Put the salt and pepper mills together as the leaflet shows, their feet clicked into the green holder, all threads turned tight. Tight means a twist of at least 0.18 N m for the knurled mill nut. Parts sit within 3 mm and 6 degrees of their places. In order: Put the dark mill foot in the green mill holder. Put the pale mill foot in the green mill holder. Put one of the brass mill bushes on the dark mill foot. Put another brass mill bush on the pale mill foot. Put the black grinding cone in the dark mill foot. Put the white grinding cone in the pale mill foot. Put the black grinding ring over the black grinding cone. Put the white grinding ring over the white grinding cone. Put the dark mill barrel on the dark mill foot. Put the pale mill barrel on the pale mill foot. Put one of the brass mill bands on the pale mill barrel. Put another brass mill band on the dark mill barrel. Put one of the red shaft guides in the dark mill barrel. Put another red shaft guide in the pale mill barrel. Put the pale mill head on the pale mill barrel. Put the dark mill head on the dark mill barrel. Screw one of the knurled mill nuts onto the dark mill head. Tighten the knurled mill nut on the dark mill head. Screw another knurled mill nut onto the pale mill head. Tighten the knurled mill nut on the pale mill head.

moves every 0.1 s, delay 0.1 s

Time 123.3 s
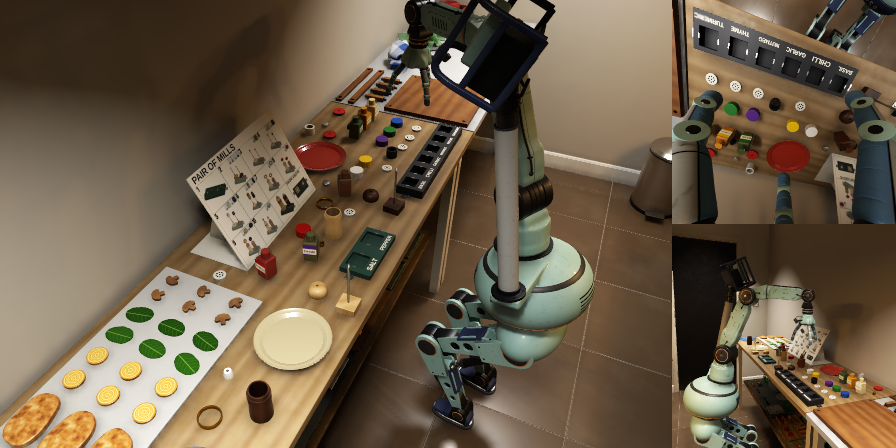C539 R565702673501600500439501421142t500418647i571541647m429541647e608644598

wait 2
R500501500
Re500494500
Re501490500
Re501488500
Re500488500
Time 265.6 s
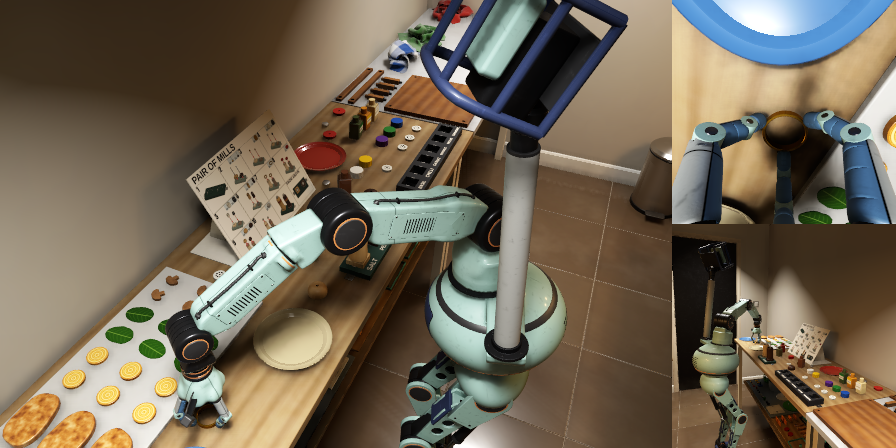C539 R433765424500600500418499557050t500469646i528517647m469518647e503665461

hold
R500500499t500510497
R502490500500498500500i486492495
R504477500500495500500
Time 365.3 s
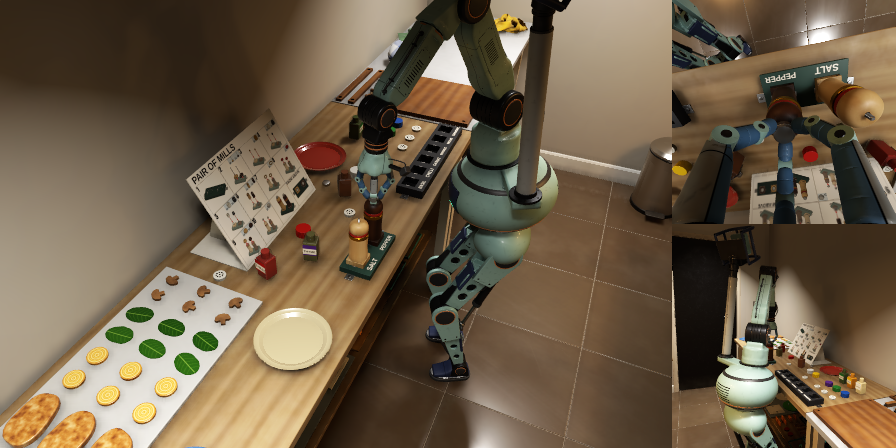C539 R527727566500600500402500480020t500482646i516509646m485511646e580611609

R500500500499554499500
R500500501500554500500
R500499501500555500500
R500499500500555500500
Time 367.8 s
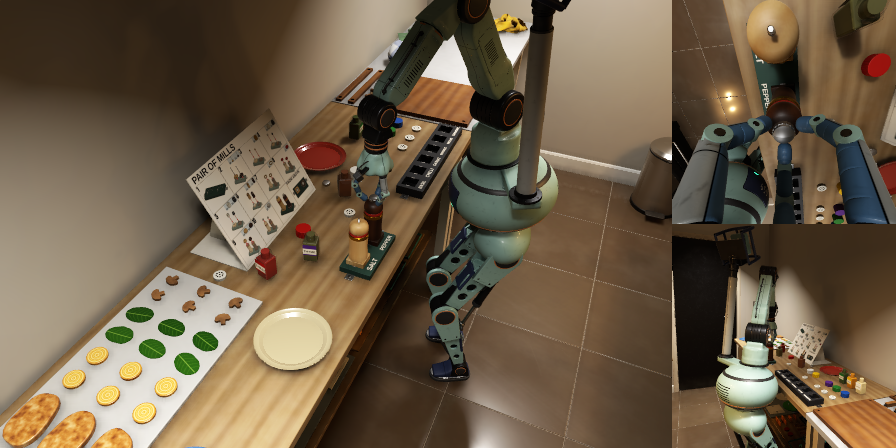C539 R527727566500600500436500576033t500476647i521513646m479513647e580611609

R500500500500444500500
R500500500500445500500
R500500500500446500500
R500500500500445500500
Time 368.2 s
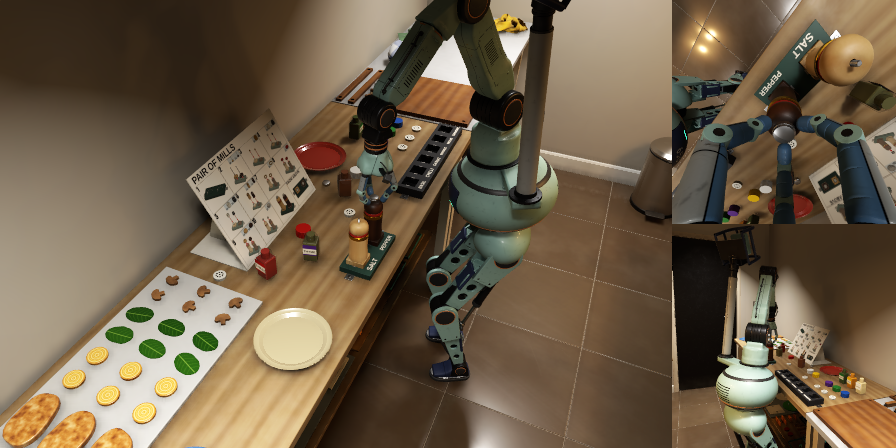C539 R527727566500600500400500503033t500475647i521513646m479513647e580611609

R500500500499444500500
R500500500499445500500
R500500500500445501500
R500500500500445501500
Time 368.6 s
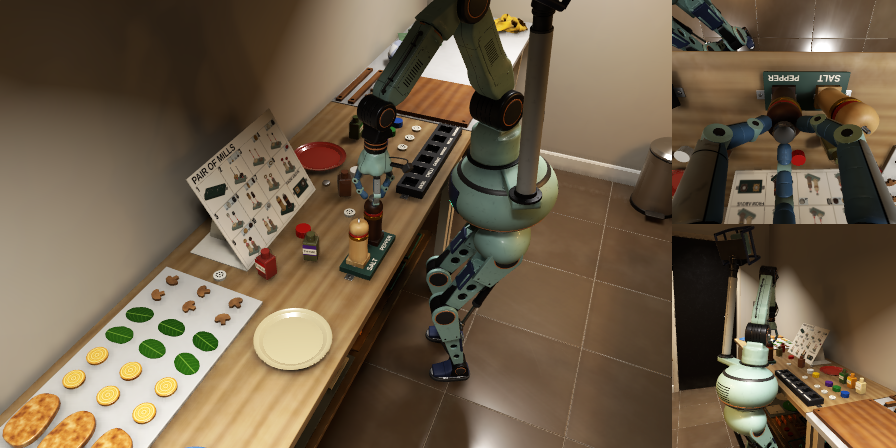C539 R527727566500600500431500427033t500475647i521513646m479513647e580611609

R500500500500445500500
R500500500500445500500
R500500500500445501500
R500500500500445501500
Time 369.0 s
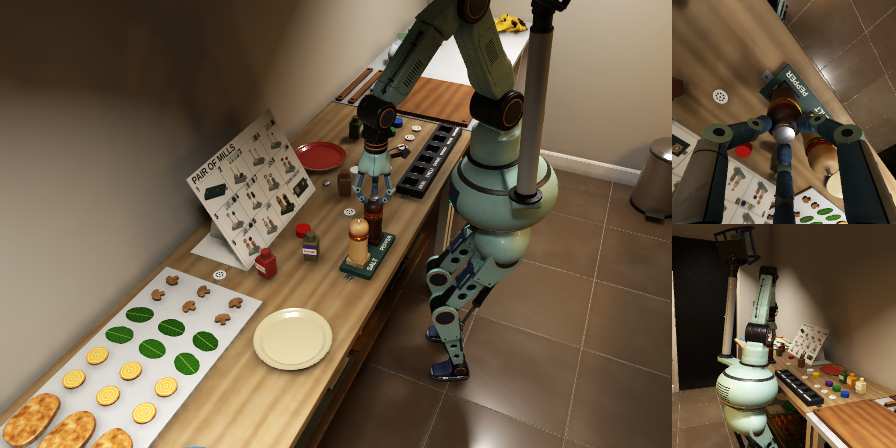C539 R527727566500600500509500400033t500475647i521513646m479513647e580611609

R500500500500446500500
R500500500500444500500
R500500500500444501500
R500500500500446501500
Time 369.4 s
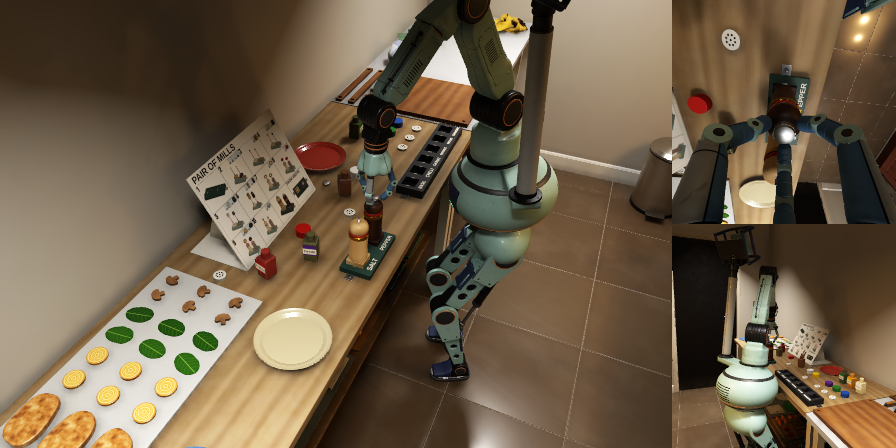C539 R527727566500600500580500440033t500475647i521513646m479513647e580611609

R500500500500445500500
R500500500500445500500
R500500500500445500500
R500500500500449501500
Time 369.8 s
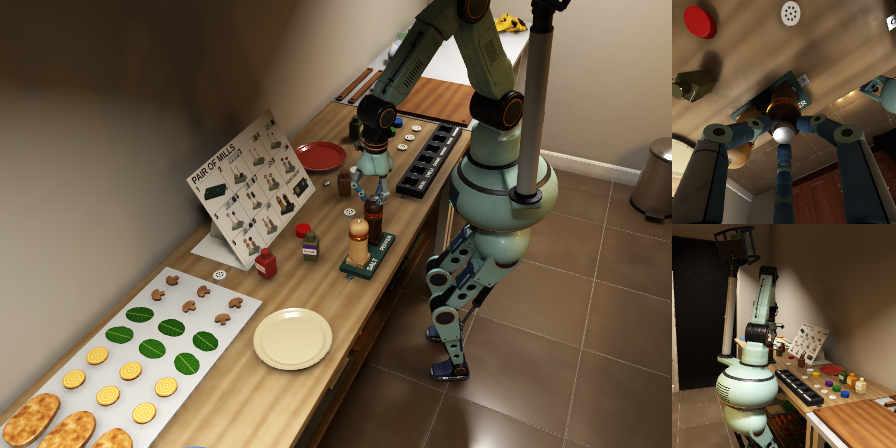C539 R527727566500600500598500519033t500475647i521513646m479513647e580611609

R500500500500468501500
hold
hold
hold
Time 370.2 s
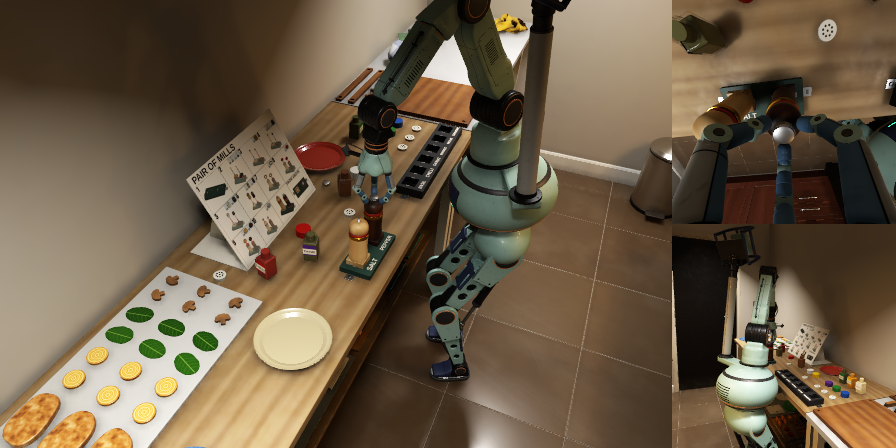C539 R527727566500600500589500546033t500475647i521513646m479513647e580611609

Rt500505500i497497500m504497500
R500500500500501499500
Rt500505500m504497500
R500500500500502500500t500505500i496498500m505497500
Rt500501500m505497500
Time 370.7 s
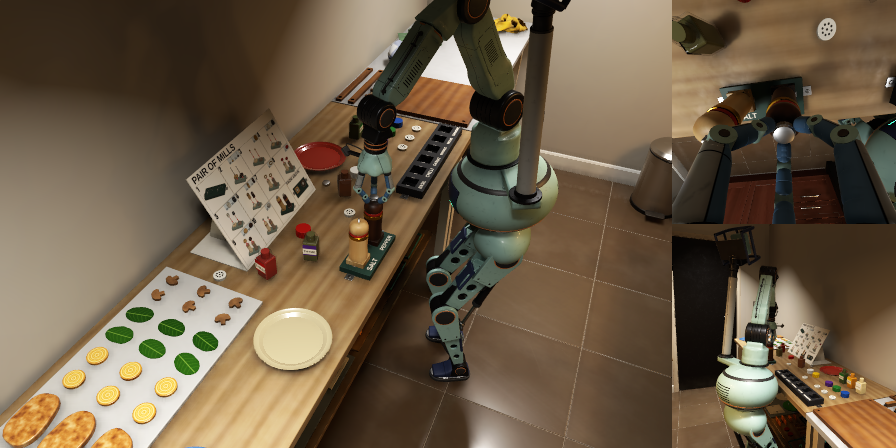C539 R527727566500600500590500544024t500480647i518510646m483510647e580611609

R501500501500505500500i496498501m501500500
R500500501500525500500t500505498i497498499m505497498
R500500500500545499500t500512495i490494494m512493493
R500500500500555499500t500517492i483491489m519488488
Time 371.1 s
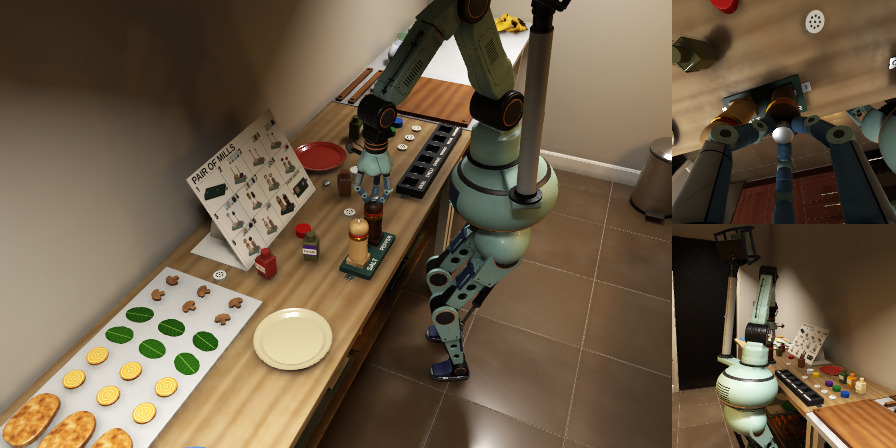C539 R527727566501600500599499510022t500481647i517508647m484511647e580611609

R500500500500557500500t500518491i480490488m520486487
R500499500500558500500i481491489
R500499500500557499500m519485488
R500499500501556499500
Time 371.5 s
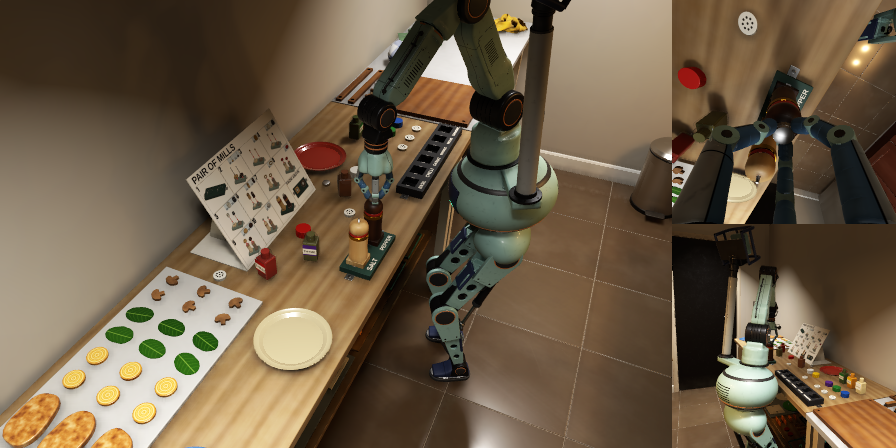C539 R527727566501600499572499431020t500483646i516508646m485511646e580611609

R500499500501557500500i481491489
R500499500500558500500
R500499500500556499500t500516492m518484488
R499499500500557499500
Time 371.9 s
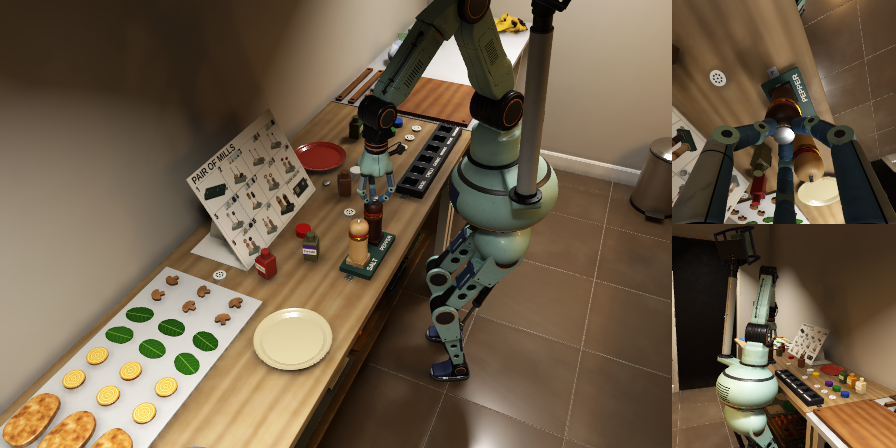C539 R527727566501600500494500400020t500483646i516508646m485511646e580611609

R500499501500556500500
R500499501500556500500
R500499501500556499500i480491489m517483488
R500499501500556499500
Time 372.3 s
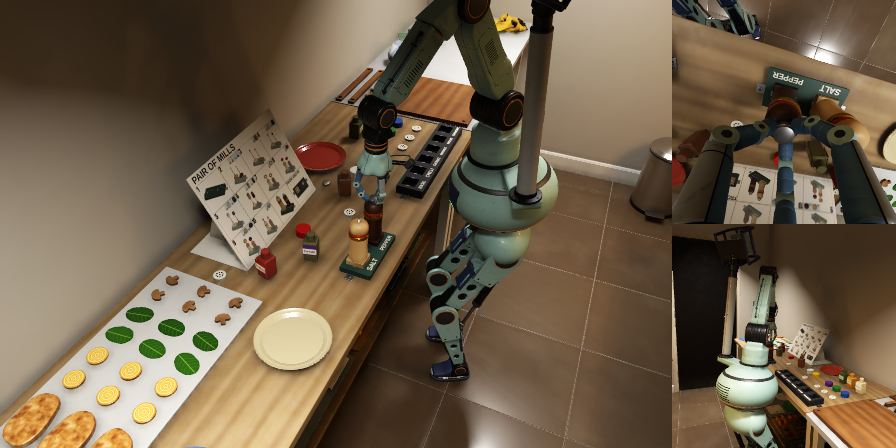C539 R527727566500600500421500438020t500482646i516509646m486511646e580611609

R500499501501556499500
R500499501501544500500
R500499501500532500500
R501499501500527500500i480492489m516482488
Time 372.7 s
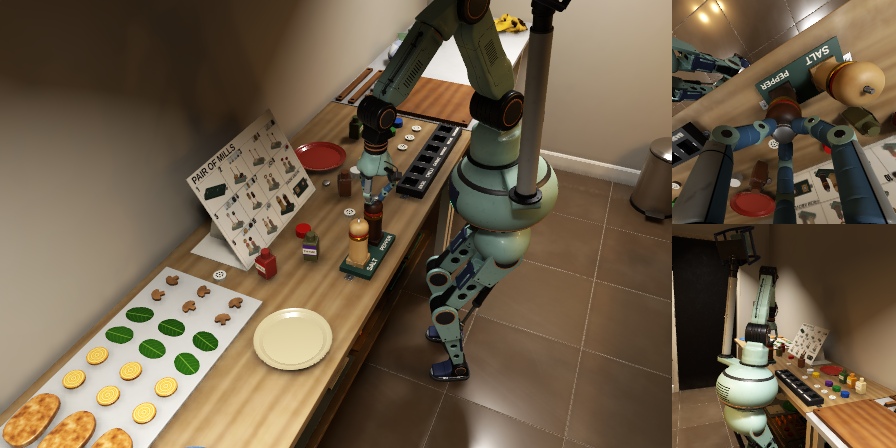C539 R527727566500600500400500502019t500482646i516508646m486510646e580611609

R500499501500527500500
R500499500500527500500
R501499500500527500500
R501499500500527500500m515481488
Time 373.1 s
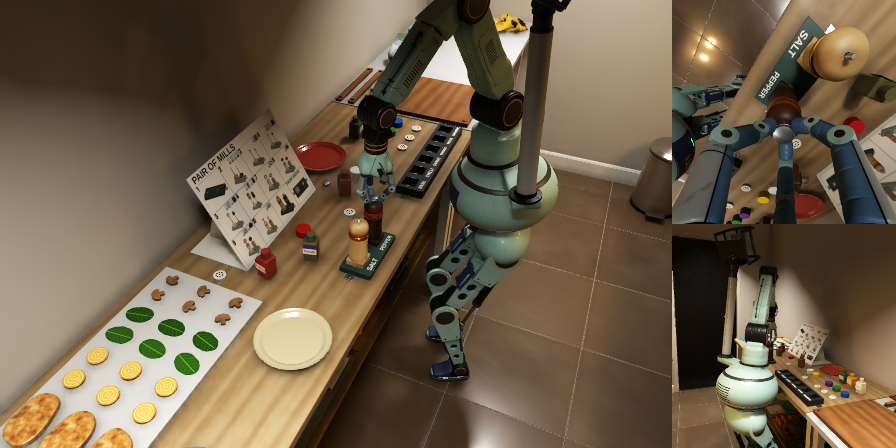C539 R527727566500600500409500541019t500482646i516508646m486511646e580611609

R500499500500525499500
R500499500500519500500
R500499500500513500500i479494489m514479488
R500499500500510500500
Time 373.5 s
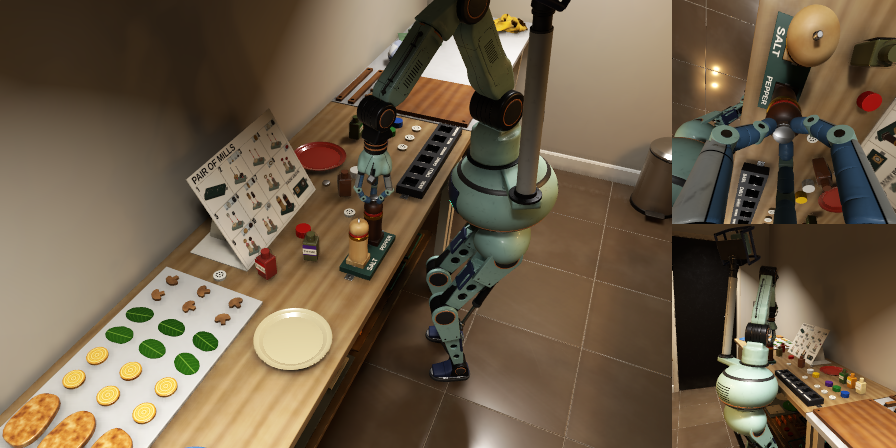C539 R527727566501600500425500566019t500482646i516508646m486511646e580611609

R500499500500509500500
R501499500500509500500
R500499500500509500500m513478488
R500499500500510500500
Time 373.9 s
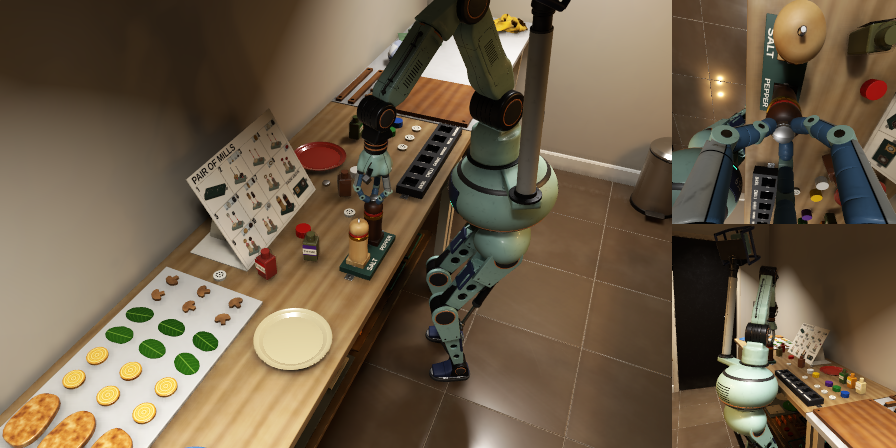C539 R527727566501600500434500575019t500482647i516508646m486511646e580611609

R500499500500510500500
R500500500500497500500
hold
hold
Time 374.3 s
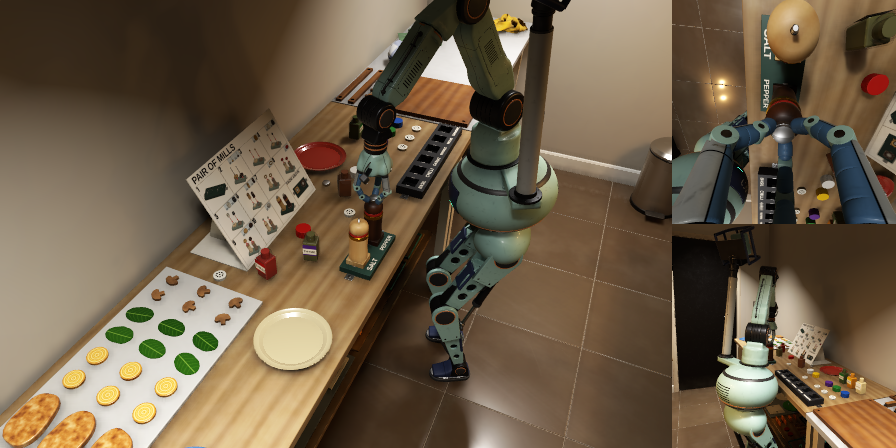C539 R527727566501600500434500575019t500482647i515509646m486510646e580611609

hold
Rm513478488
R501500500500503500500
R501499500500509501500
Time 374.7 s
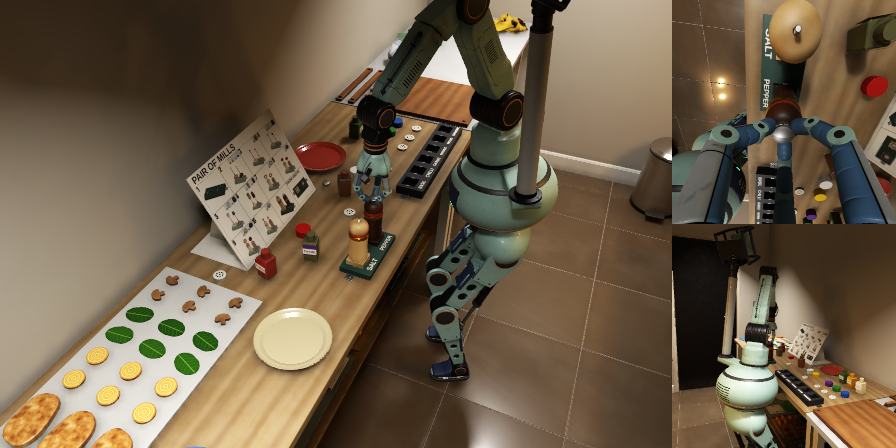C539 R527727566501600500435500576019t500482647i515509646m485509646e580611609

R501498500500515501500
R501498500500517500500
R500499500500516500500
R501499500500512500500
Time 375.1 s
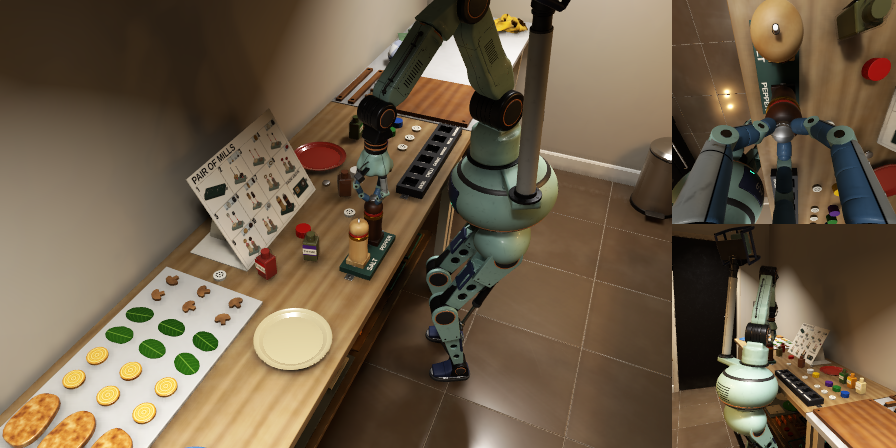C539 R527727566500600500453500589019t500481647i515508646m485509646e580611609

R501499500500508500500
R500500500500499500500
hold
hold
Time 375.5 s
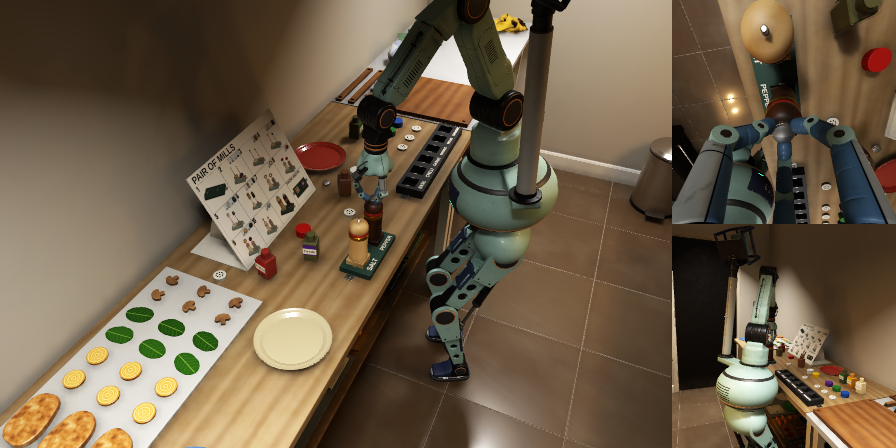C539 R527727566500600500455500589019t500481647i515508646m485509646e580611609

hold
hold
R500499500t500513494i486496493m510485491
Rt500504498i496499498m503495498
R501497500t500499500i501501500m499501500
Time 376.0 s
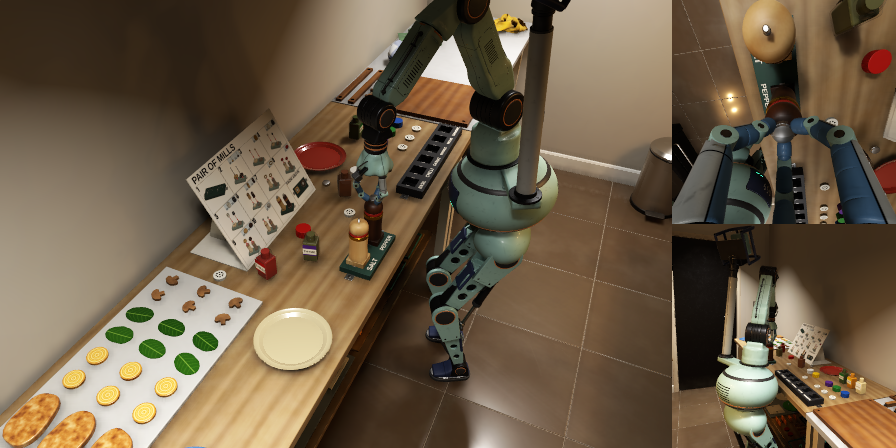C539 R527727566500600500455500589020t500481647i516508646m485509646e580611609

R500494500500499501500t500497500i503502500m497501500
R499486503500491501500t500495500i504502500m494502500
R497478508500482500500t500486499i512507500m486507499
R491483521500473500500t500489500i510506501m489506500
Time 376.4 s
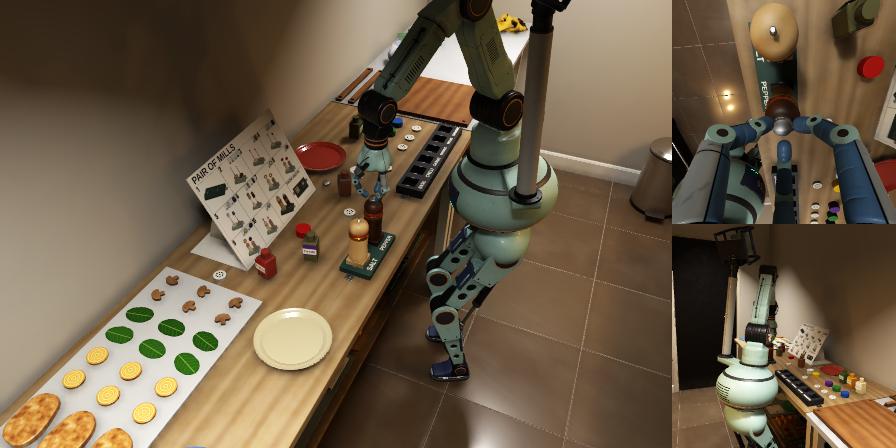C539 R526721568500600500443500582032t500475647i521511646m480512646e583609611

R484493535500467500500
R481504541500465500500t500499500
R482512542501464500500
R482516541501464500500
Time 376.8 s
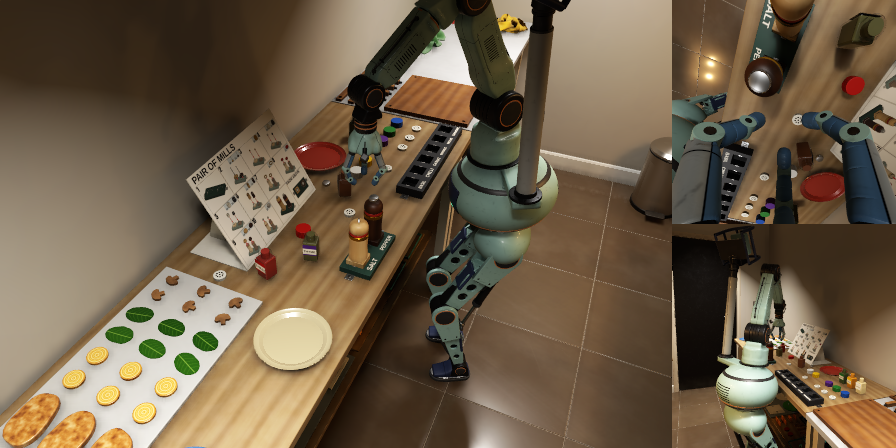C539 R519722585500600500410500543048t500467647i528516647m472516646e581608617

R482516540500464500500
R482516541500464501500
R482516541501464501500
R482516541501464501500
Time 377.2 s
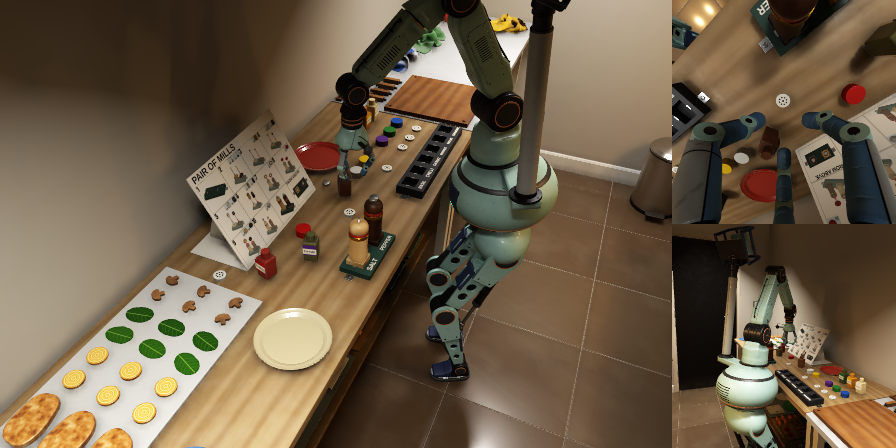C539 R511729602500600500400500490049t500468647i528516647m472516646e575611621

R481516542501464501500
R481516541501468501500
R482516541501472500500
R482516541501483500500
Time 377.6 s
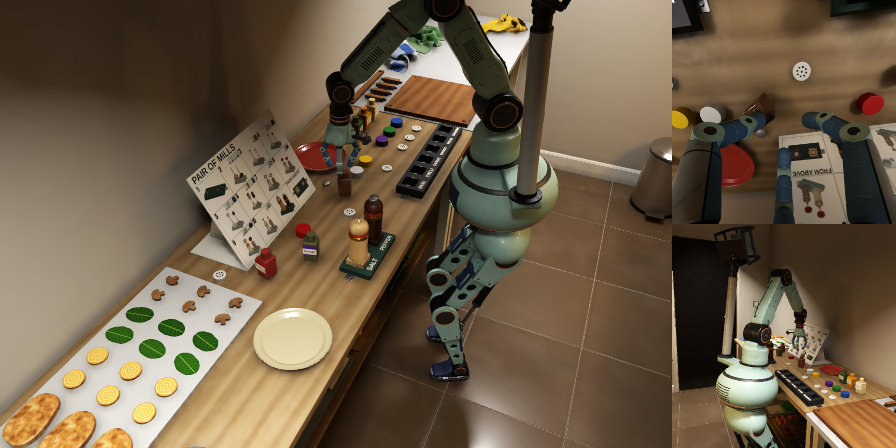C539 R503736620500600500417500445049t500468647i528516647m472516646e567616626

R482517541
R483521539
R485525535
R490525522
